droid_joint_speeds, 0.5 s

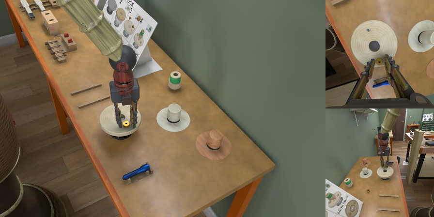R joints 29 30 25 92 0 32 80, 543 -281 947, 1 -1 -100, 95 -32 1, 32. Torso joints 333. Camera 208 -961 1790, 41 57 -71, 84 -54 5

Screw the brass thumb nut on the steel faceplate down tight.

[0.01, 0.00, 0.01, -0.02, 0.02, 0.01, -2.08, 0.76, 0.000]
